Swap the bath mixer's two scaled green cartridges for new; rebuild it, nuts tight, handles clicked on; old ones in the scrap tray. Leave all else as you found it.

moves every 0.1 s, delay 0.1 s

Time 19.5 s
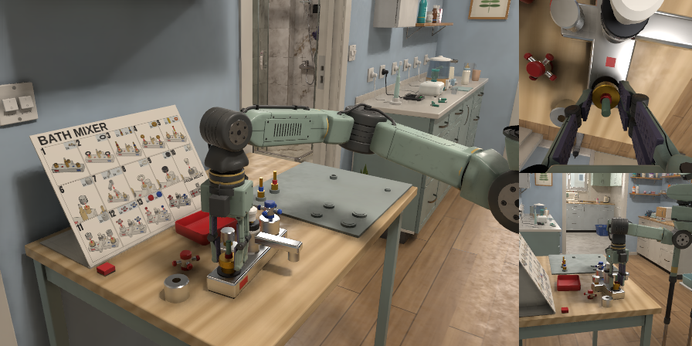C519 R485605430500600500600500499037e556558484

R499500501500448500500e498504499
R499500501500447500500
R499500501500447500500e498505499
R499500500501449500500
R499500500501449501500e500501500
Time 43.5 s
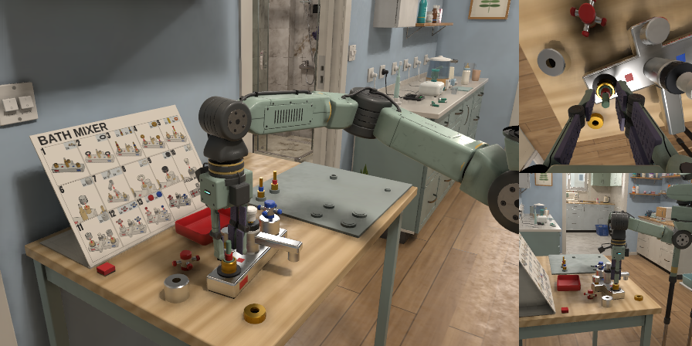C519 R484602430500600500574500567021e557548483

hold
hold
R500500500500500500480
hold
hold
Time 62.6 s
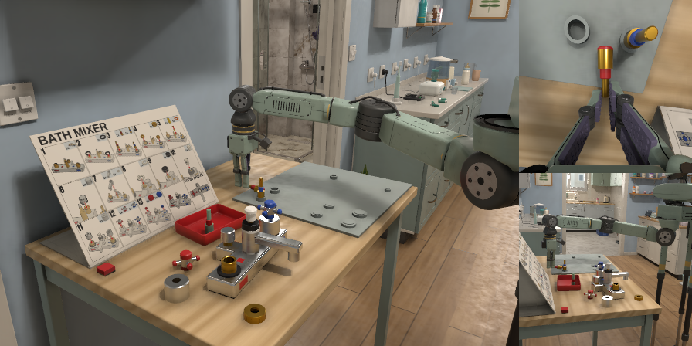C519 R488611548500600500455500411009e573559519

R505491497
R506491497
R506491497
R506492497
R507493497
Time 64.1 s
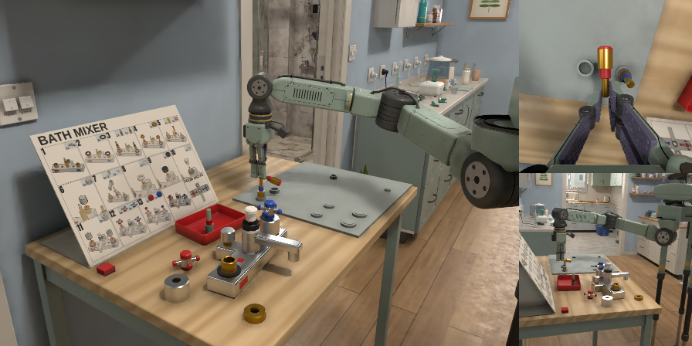C519 R501603542500600500455500411009e589555524

R508500496
R508500496
R505500498
hold
hold
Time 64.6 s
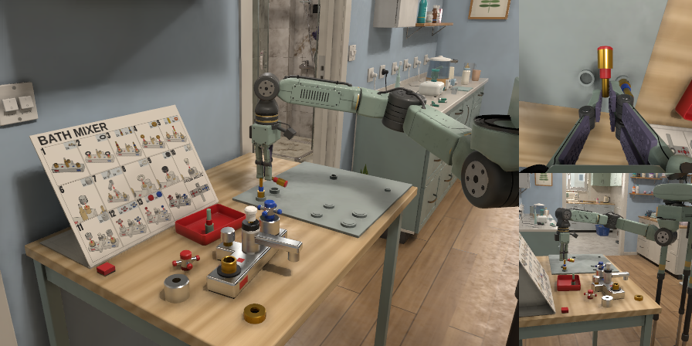C519 R504603541500600500455500411009e592555525

R501499501501500503500
R501498503503500506500
R503498506505500510500
R503498508507500514500e533504506
R504497509507500515500e536505505
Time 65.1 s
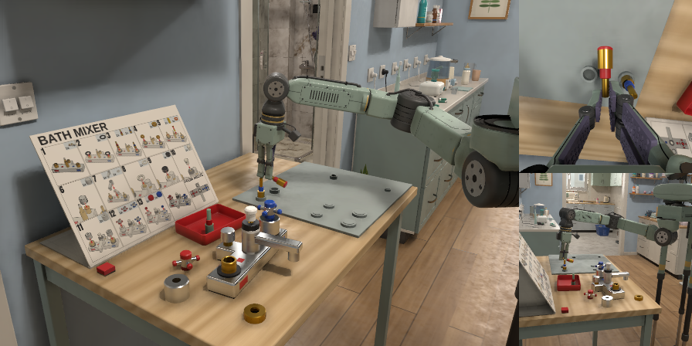C519 R505603543485599508455500411009e602556527

R504496509507500516500e537506503
R504497509508500516500e537511502
R504498508508500515500e533515501
R503498508507500515500e534514499
R503498509507500515500e532518498
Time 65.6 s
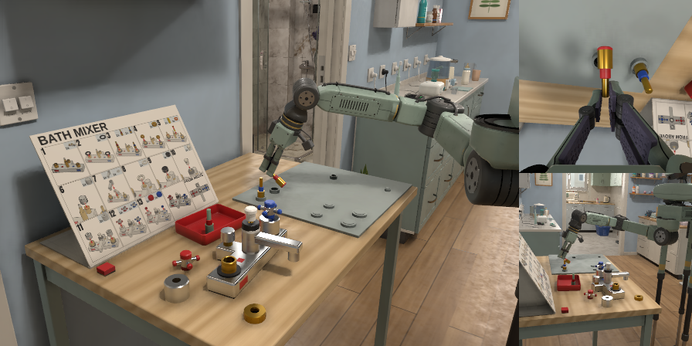C519 R507601548455586523455500411009e622562528

R504498509508500515500e531521497
R504499508508500516500
R504501508507500515500
R503500508507500515500
R503501509508500516500e526530490
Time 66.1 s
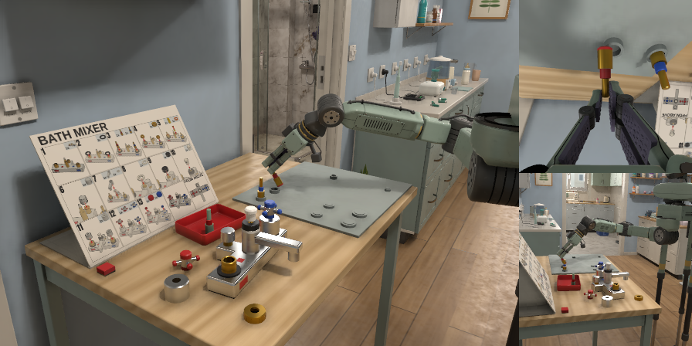C519 R509601553432565534455500411009e637576525

R504501509508500516500
R504501508508500515500
R503500508508500515500
R503501508507500516500
R503502508507499515500
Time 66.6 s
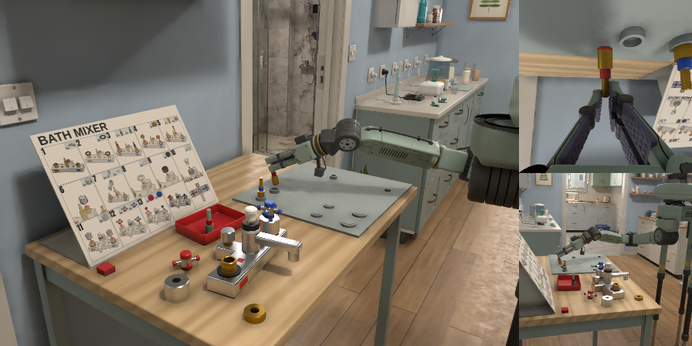C519 R510601557418540541455500411009e647596517

R503501507506500512500
R502501505504500508500
R501503502502500504500
R501506501
R500505500e501503499
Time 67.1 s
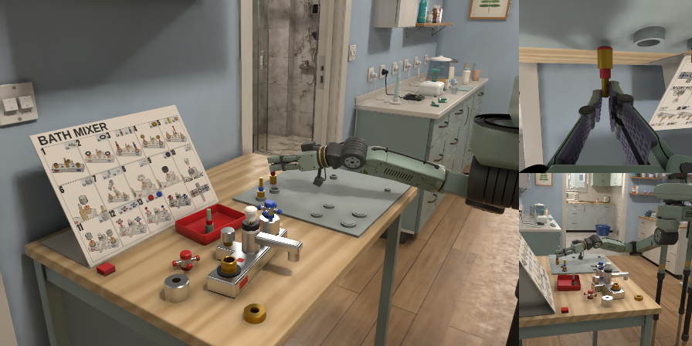C519 R511603559414526543455500411009e649607511

R500504500e501501500
hold
hold
R500501500501500500521
hold
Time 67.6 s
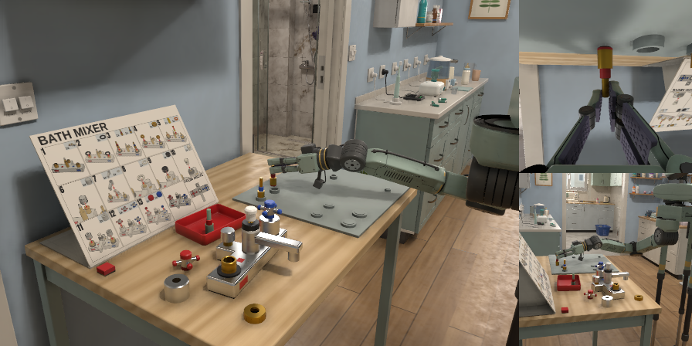C519 R511604559414526544455500411011e650608511

hold
hold
hold
hold
R499499500499500500500
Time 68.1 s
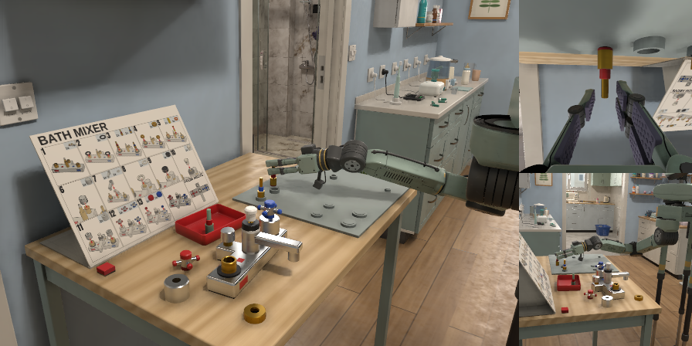C519 R511604559414526544455501411031e650608511

R499498500498500497500
R500497500497500493500
R500495501494500488500
R500494501492500485500e493446522
R500493500491500483500
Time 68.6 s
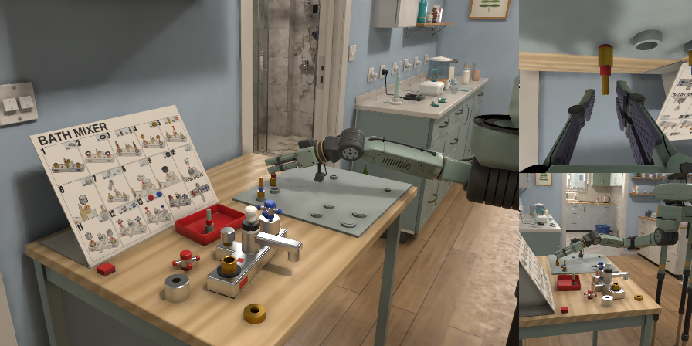C519 R511602560421546540455500411031e648592518

R500493501491500482500
R499493500491500482500
R499493500492500483500
R499493501492500483500
R499494501491500483500
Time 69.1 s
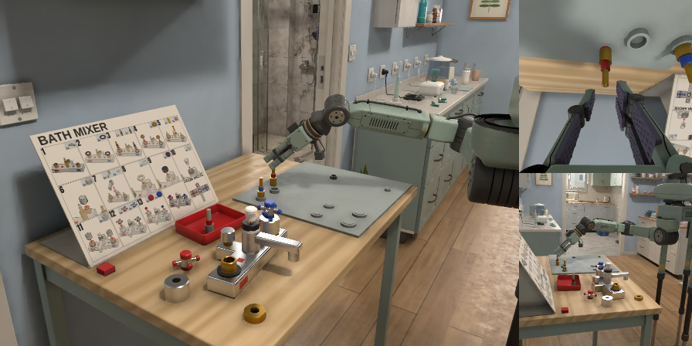C519 R511598560439573531455500411031e636568526

R499496501491500483500
R499498501491500482500e465472504
R499500500491500482500
R499500500492500482500
R499500501492501483500
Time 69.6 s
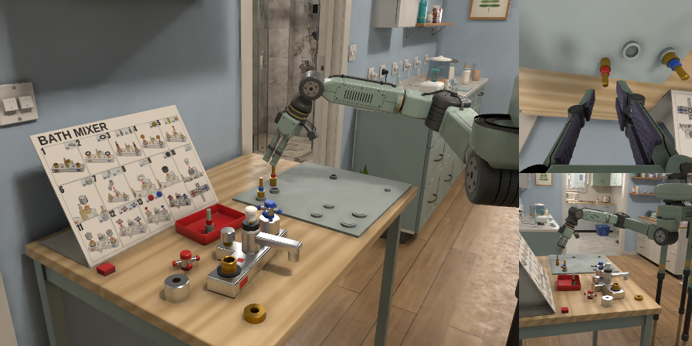C519 R510597560470594515455500411030e617555528

R499500501492501483500
R499501501492500483500
R499501501492500484500
R499501501494500487500
R499500500496500490500
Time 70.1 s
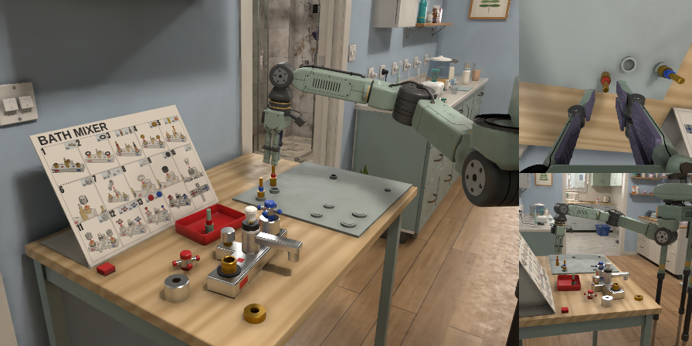C519 R510597561495600502455499411031e595551525

hold
R500500500
hold
hold
R500508500e500500501
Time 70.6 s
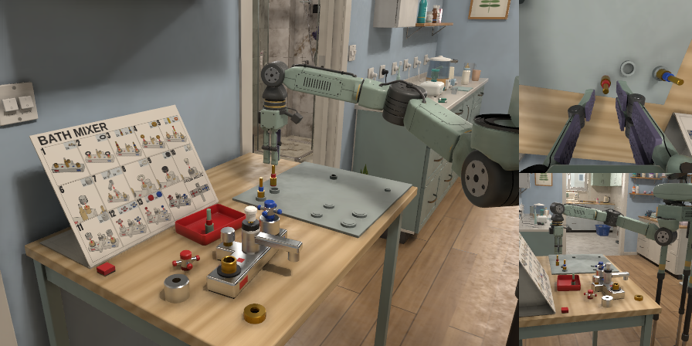C519 R510597560500600500455500411030e592550524

R500517500e501504502
R500522501
R501522500500500500489
R501518500
R500513500
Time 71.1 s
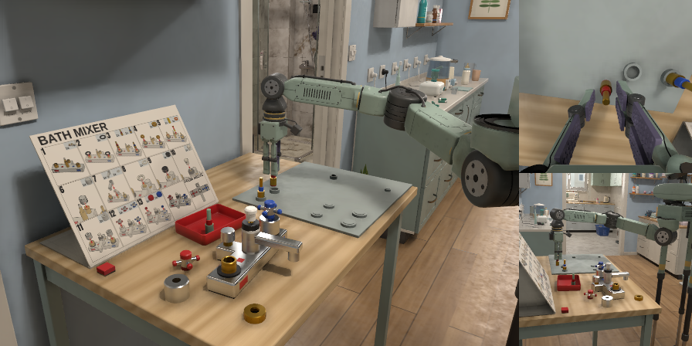C519 R510608561500600500455500411026e593555525

R500506500
hold
hold
R500500500500500500480
hold
hold
